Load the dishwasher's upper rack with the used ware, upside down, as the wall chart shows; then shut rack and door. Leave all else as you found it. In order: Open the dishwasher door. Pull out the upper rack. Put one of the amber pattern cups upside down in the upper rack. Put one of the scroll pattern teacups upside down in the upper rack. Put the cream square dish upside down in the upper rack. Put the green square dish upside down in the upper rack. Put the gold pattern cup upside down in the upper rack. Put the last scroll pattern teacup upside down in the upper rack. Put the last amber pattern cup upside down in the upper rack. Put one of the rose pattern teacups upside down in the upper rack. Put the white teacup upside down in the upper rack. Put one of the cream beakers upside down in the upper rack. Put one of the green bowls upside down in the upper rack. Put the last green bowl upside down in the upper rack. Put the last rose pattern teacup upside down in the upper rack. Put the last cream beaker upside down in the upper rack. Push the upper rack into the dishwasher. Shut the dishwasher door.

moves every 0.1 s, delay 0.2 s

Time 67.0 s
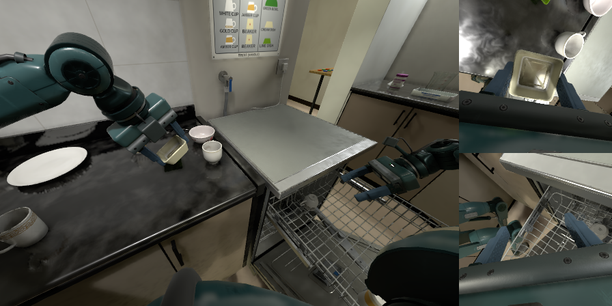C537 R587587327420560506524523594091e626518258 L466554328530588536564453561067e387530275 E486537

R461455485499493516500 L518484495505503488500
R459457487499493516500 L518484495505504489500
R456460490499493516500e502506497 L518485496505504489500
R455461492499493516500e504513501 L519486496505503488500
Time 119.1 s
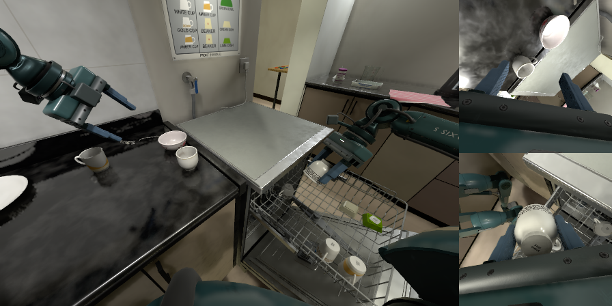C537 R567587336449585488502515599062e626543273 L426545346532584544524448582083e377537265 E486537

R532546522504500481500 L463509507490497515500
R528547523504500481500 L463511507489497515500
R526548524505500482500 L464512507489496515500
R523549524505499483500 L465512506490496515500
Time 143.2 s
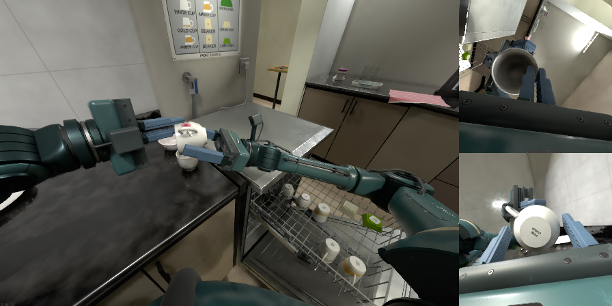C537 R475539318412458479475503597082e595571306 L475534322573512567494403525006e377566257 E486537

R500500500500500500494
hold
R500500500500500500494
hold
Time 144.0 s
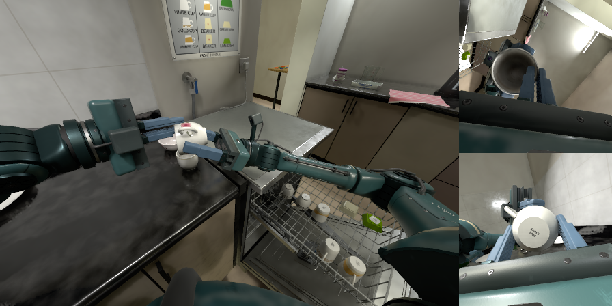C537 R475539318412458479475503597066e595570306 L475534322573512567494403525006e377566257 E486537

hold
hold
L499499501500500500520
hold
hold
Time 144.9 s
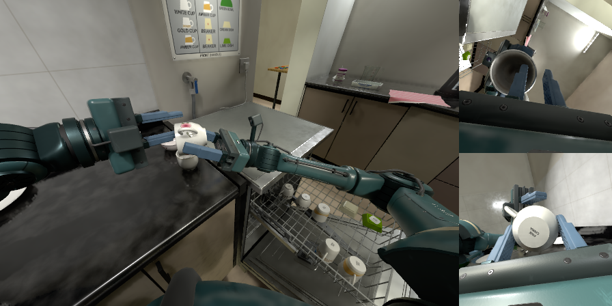C537 R475540318412457479475503597066e594571306 L475534322573513567494403525026e377565257 E486537

R519500505 L487498487
R532501506500501497500 L480493482500501503500
R543504505499502493500 L478487481500503508500
R549508503498503489500 L482483489500506513540
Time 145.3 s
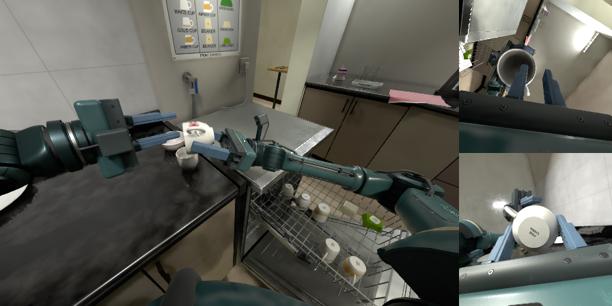C537 R482540320411459480476504597066e601568302 L470533318573514567496403525026e372562250 E486537

R550511502497504486500 L487485501499508516540
R548514502496505484500 L492490511499509517540
R547518501496506482500 L496498517499509517540
R546521501496506482500 L498504520499508517540
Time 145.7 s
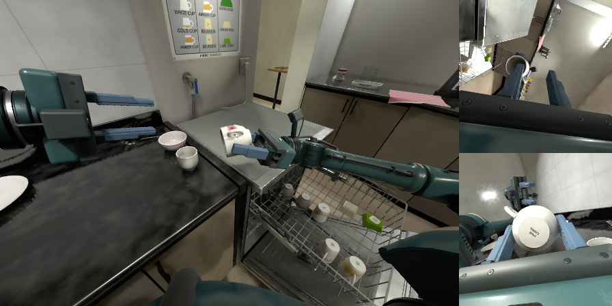C537 R503544321404476487484512598066e619553286 L464527317575530559519405525047e370553251 E486537

R545523501496505482500 L499508521500508517535
R544527502496505482500 L499511521500508517500
R543530504496506482500 L499512520499508517500
R541533505496506482500 L500513519499508518500
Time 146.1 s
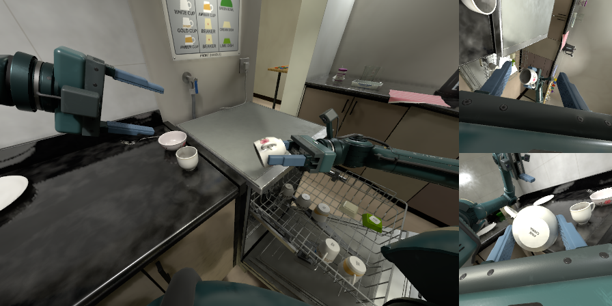C537 R522554322400502497497520598066e627541268 L463529326571549550545413521083e376548263 E486537

R539536506496506482500 L500515519500508518500
R536539507496506482500 L499516519500508517500
R533541509496505482500e501497493 L499516518499508517500
R530543511496505482500 L499516518499508517500
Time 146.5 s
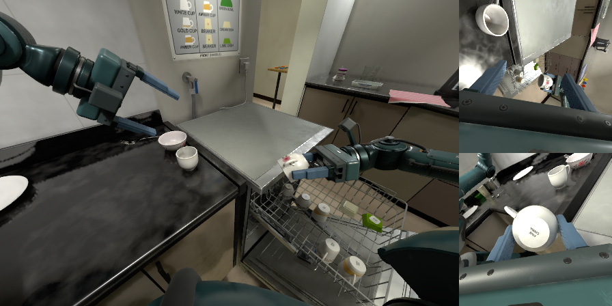C537 R539570324404528505512525596066e629534259 L463536334562567541568428515091e383544272 E486537

R527546512497506482500 L500517517500508517500
R523548513496506482500 L499518516500507517500
R519548515496506482500 L499519516500507517500
R515549517496506482500 L499519515500508517500
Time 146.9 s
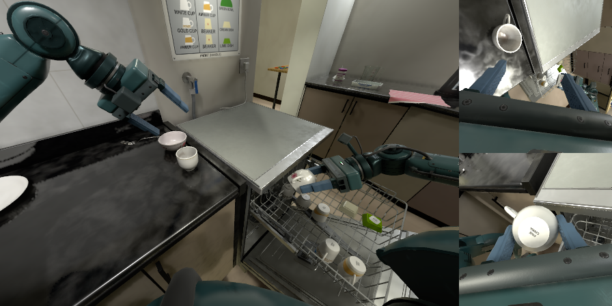C537 R551589329415552510527526593066e629535260 L463543341547581534585448506091e390539280 E486537

R512550518497506482500 L499520514499508517500
R508549519497506482500 L498520513499508517500
R505548520496506482500 L498521512500508517500
R502549520496506482500 L498521511500508517500
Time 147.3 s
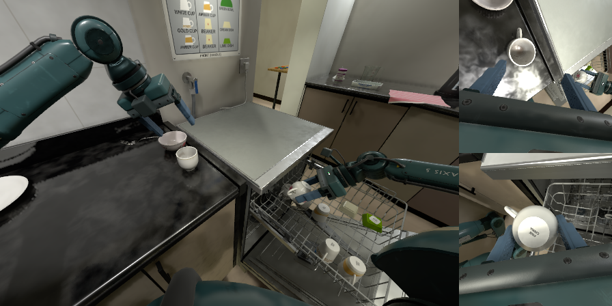C537 R556610337432572513541522589066e627542269 L462551348529591529596471496091e398536285 E486537

R499549521497506482500 L498521509500508517500
R495548523498505486500 L498523507500507515500
R490547525499503491500 L499524506500505511500e509500505
R487545524 L500519504499503506500
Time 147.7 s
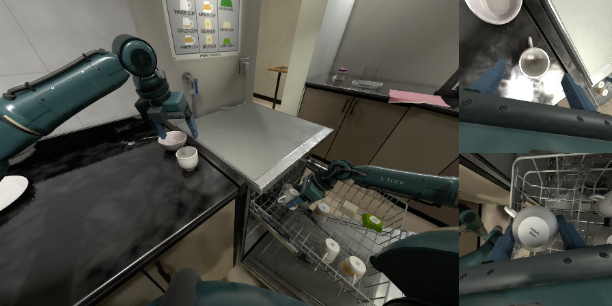C537 R555631346453587514553515584066e621556281 L461561352509596526599495484091e405534289 E486537

R485541523500501498500 L500508502500501502500
R485535520e476523521 L500502500
R487526516
R492515511
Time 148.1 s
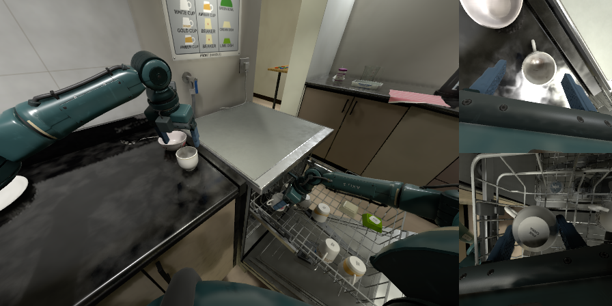C537 R548650357457589514554514583066e611568291 L461566353505596526598500482091e406535290 E486537

R497507504
hold
hold
hold
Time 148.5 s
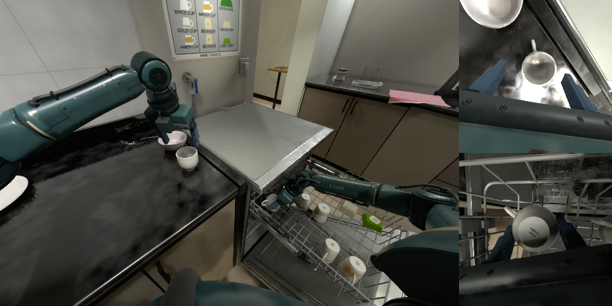C537 R547653359457589514555514583066e607571294 L461566353505596526598500482091e406535290 E486537

hold
R500509499 L503509497
R500518499 L507519494
R500521499 L506527498
R500518501 L503527504
R500514500 L501522505
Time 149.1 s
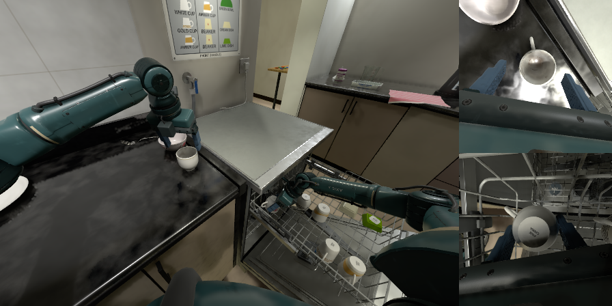C537 R547658359456589514555514583066e605574294 L463571351505596526598500482091e406539290 E486537

R500510500 L501516504
R500505500 L501508502
hold
R500503499499500500504
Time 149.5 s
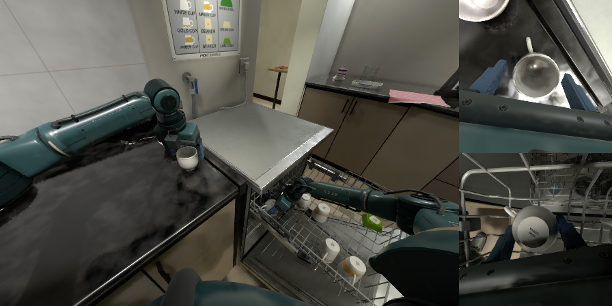C536 R547663359456589515555513583066e603577295 L464580353505596526598500482091e406542290 E486537

R500503499499500500514 L500500501500500500494
hold
L500500500500500500494
hold
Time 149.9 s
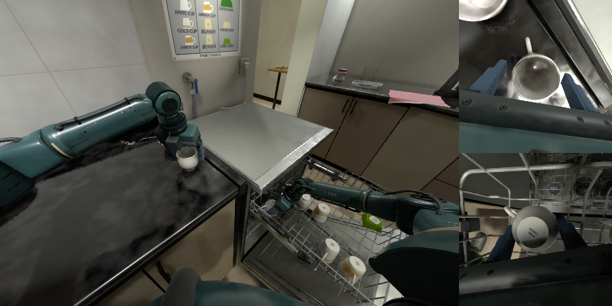C537 R547664359457589514555513583074e603577295 L464580353505596526598500482085e406542290 E486537

L500500500500500500494
hold
L500500500500500500494
hold
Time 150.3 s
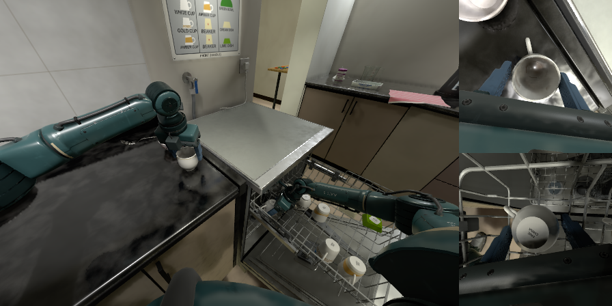C537 R547664359456589514555514583079e603577295 L464580353505596526598500482074e406542290 E486537

L500500500500500500494
hold
R501498500 L500499500
R505490498 L500491500
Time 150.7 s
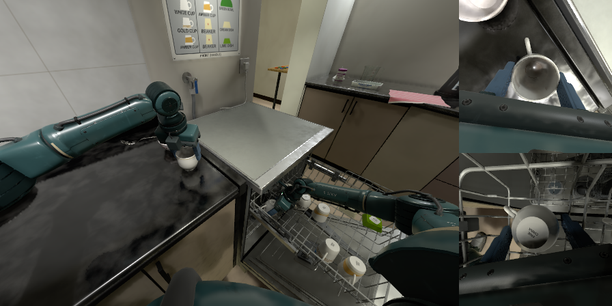C537 R547664359456589514555514583079e603577295 L464580353505596526598500482066e406542290 E486537

R510481497 L500480500500500500494
R515469495 L501471499499497497500
R518461491 L502466500497494493500
R519455484500499501500 L502469499496491490500e500487499
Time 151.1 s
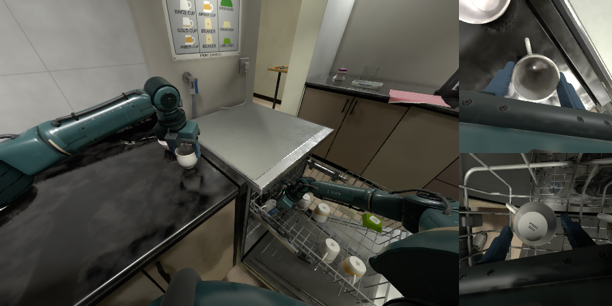C537 R550658358457589514555514583079e608572292 L464574353505596526598500482066e407539291 E486537

R518454478500498504511 L503473498496489488500
R515453477502496509500 L504476496495488487500
R511452477503494513500 L506477494495488487500
R507451478504492516500 L509479491495488487500
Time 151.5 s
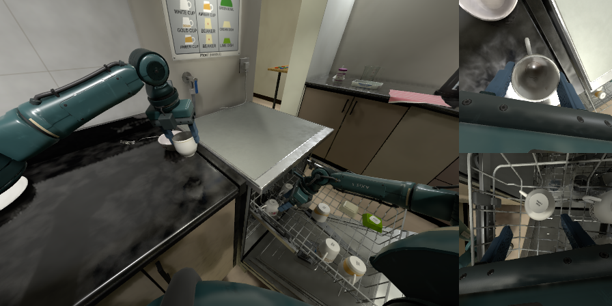C537 R558639350453587514553515584088e620558282 L465561353517596522599484497066e407535290 E486537

R504450479504491517500 L510481489495488487500
R501450479505491518500 L512483487495489487500
R499449480505492518500 L513484486495489487500
R498448481504492518500 L513484485495488487500
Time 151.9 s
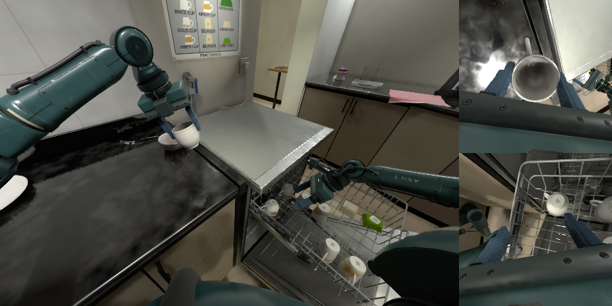C537 R561618341433573513539520590090e626544270 L469553348532593518592465516066e405535289 E486537

R495447481504492518500 L514485485495488487500
R492447482504492518500 L515486485495488486500
R490448483504491517500e502491486 L515487484495488486500
R486448484505491518500 L515488484495488487500
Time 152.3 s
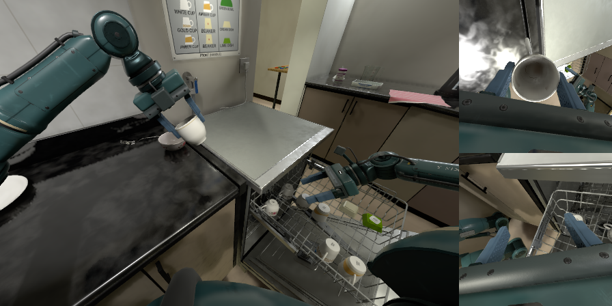C537 R559596332416553508523521595090e628534262 L474546342546587519580450534066e401538288 E486537

R483448485505492518500 L516489485495488487500e492505495
R480449487504492517500 L516489485495489487500e492505495
R477449490504492517500 L516489484495489486500e492506495
R472452492504491518500 L517490485496488486500
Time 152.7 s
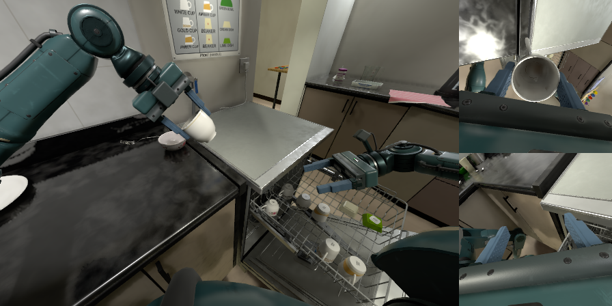C537 R553573325405531500506518598090e629532258 L481541335559578522561440551066e398540286 E486537

R469455495504492518500 L518492485495488487500
R465459498504492517500 L518492486495488487500
R461463502504492517500 L518493487495488487500
R457469505504492517500 L519495489495489487500
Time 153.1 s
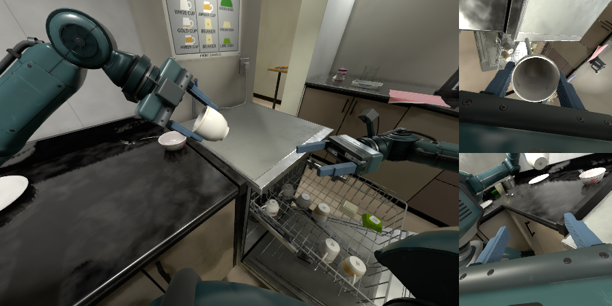C537 R541554322401506489490511599090e628537263 L488538329569567528539434564066e395543284 E486537

R457474508504493515500 L521497490496489488500
R462482510503496510500 L522501494496491490500
R470489509501498506500 L521504497497494493500
R484496506 L513504499
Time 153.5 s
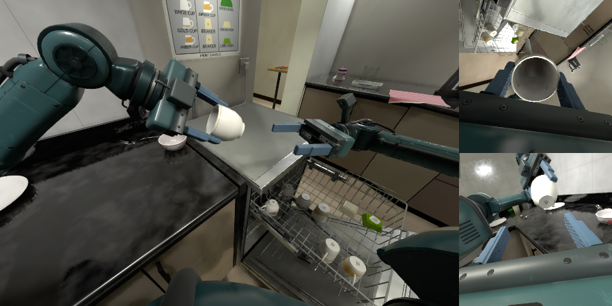C537 R523541324404485477477501597090e623548280 L497536324575556536515433573066e396546284 E486537

hold
R500500500
L500500500500500499500
hold
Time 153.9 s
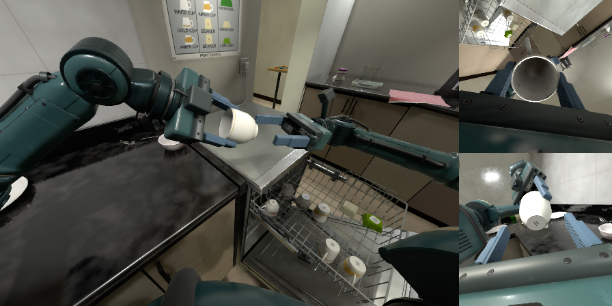C537 R517539327405482476476500597090e621551283 L501537323576554537510434575066e398547285 E486537

hold
R492498497500501499500
R483496494
R476495492499501498500
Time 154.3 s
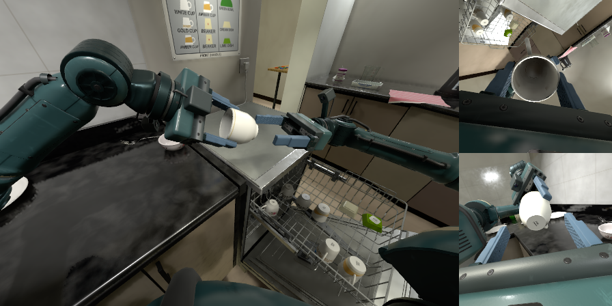C537 R517539326404482477476500597090e620551284 L501537323576553537509434575066e398547285 E486537

R472495492
R473496493499501499500
R477496494
R483497496 L500499500
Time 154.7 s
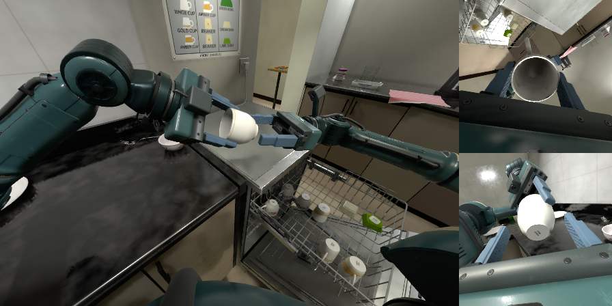C537 R506537323404484478478501597090e617553288 L501537324576553537509434575066e398547285 E486537

R488498497
R493499499
hold
hold
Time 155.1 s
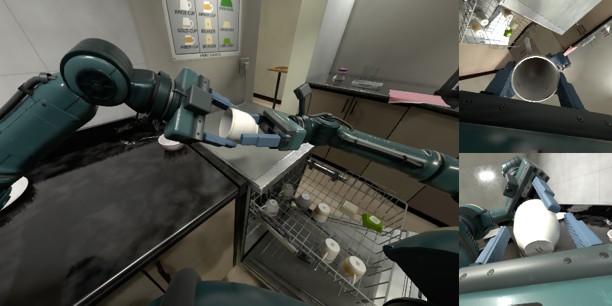C537 R500536322404484479478502598090e615554292 L501537324576553537509434575066e398547285 E486537

R501500500500500500494
hold
hold
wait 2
R500500500500500499494
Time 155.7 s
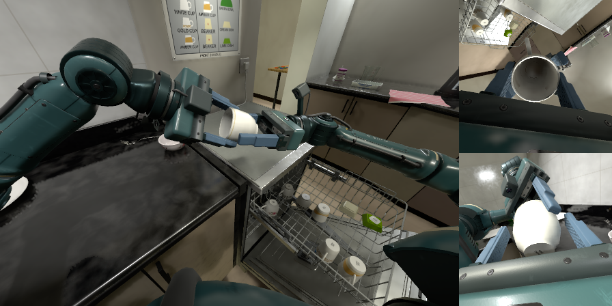C537 R500536322404484479478502598089e615554292 L501537324576553537509434575066e398547285 E486537

hold
R500500500500500500494
hold
R500500500500500500494
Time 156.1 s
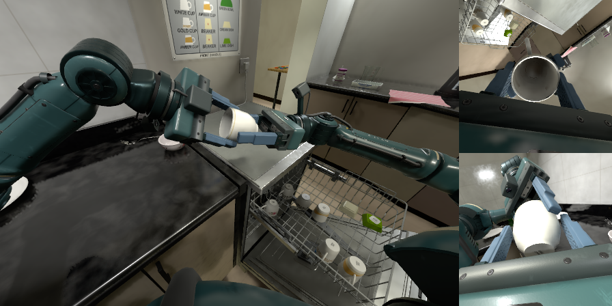C537 R500536322403485479478502598074e615554292 L501537324576553537509434575066e398547285 E486537

hold
R500500499500500500494
hold
hold
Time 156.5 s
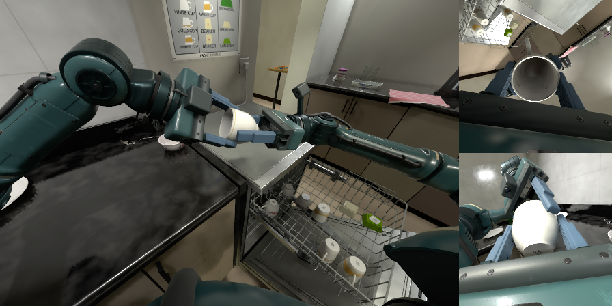C537 R500536322403485479478502598067e615554292 L501537323576553537509434575066e398547285 E486537

hold
hold
L499500501500500500520
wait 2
R500500500
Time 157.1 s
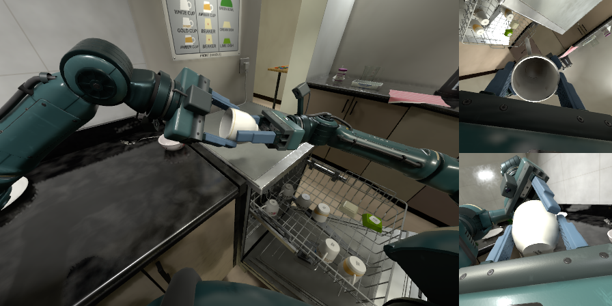C537 R500536321403485479478502598067e615554292 L501537324576553537510434575076e398547285 E486537

hold
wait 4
B498500502
B496499504
B495499506
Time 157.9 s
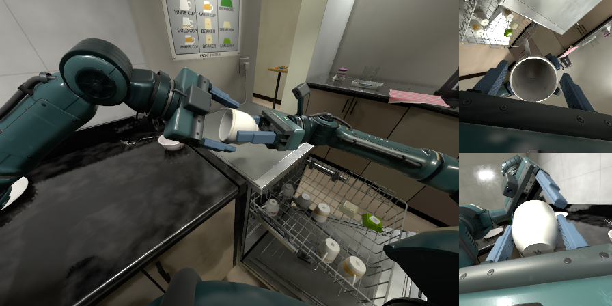C537 R500536322403485479478502598067e615554292 L501537324576553537509434575086e398547285 E486537

B494499507
B492498508
B491498510
B491498511
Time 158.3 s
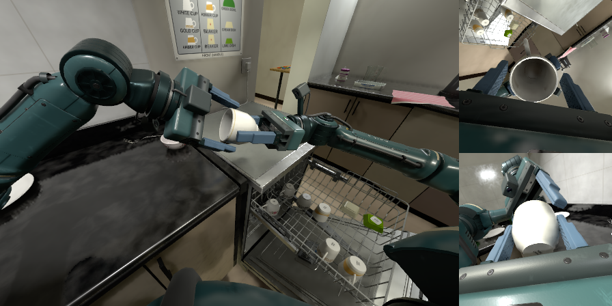C537 R500536321403485479478502598067e615554291 L501537324576553537509434575086e398547284 E486537

L500500500 B490498511
B490498511
B490498511
B491498510
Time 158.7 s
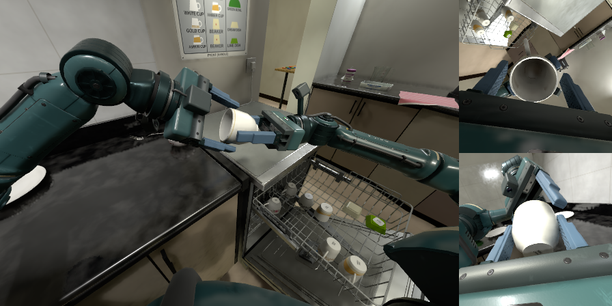C537 R500536321403485479478502598067e615554292 L501537324576553537509434575086e398547284 E486537

B492498509
B493499508
B494499507
B495499505
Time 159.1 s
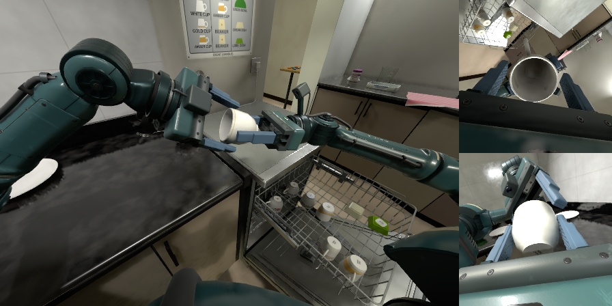C537 R500536322403485479478502598067e615554292 L501537324576553537509434575086e398547285 E486537

hold
hold
B500500501
hold
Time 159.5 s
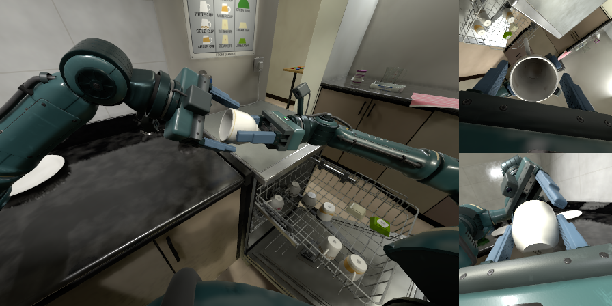C536 R500536322403485479478502598067e615554292 L501537324576553537509434575086e398547285 E486537

B499500501
B498500501
B498500502
B498500502
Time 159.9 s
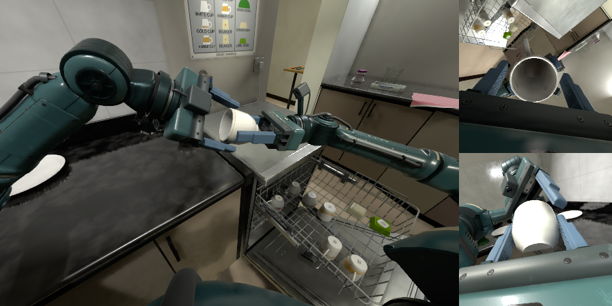C537 R500536322403485479478502598067e615554291 L501537324576553537509434575086e398547285 E486537

B498499503
B497499503
B497499503
B496500503
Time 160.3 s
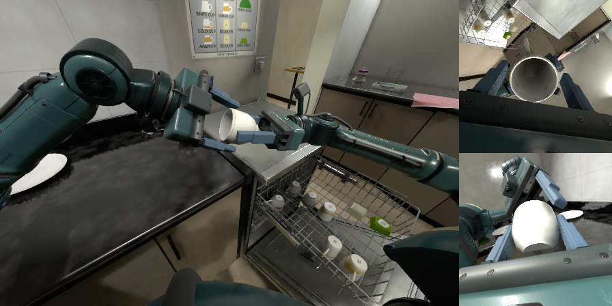C537 R500536322403485479478502598067e615554292 L501537324576553537509434575086e398547285 E486537

B496500504
B496499505
B496499505
B496499505
